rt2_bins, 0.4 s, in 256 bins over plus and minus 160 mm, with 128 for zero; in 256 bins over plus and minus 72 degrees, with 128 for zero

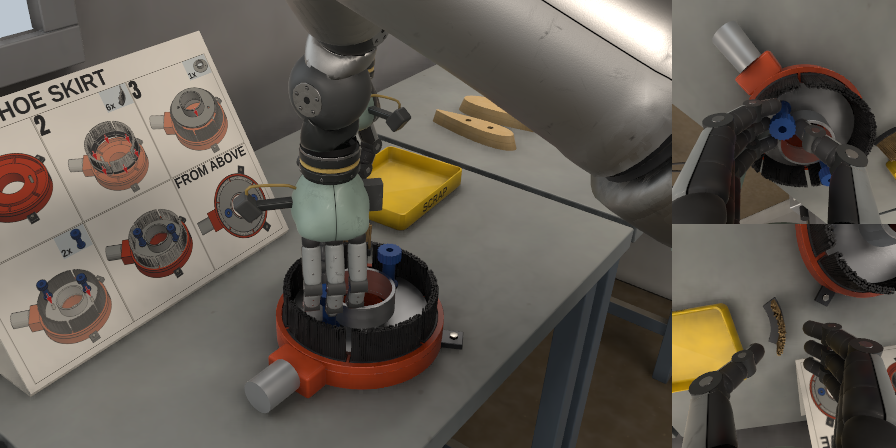R 540 -128 98, 0 8 -100, 21 98 8, 43, tips 0 -31 145, 23 28 146, 0 30 147, -23 29 146. L 449 79 91, 1 0 -100, 60 -80 1, 22, tips 0 19 145, 23 -12 145, 0 -21 147, -23 -13 145. Base. Camera 121 671 593, 40 -75 -53, -88 -48 0

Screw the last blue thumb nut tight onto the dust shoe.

0 128 128 128 128 128 128 169 128 128 128 128 128 128 128 128 128 128 128 128 127 128 128 128 129 47 240 128 130 129 128 126 129 128 126 129 128 127 128 128 128 128
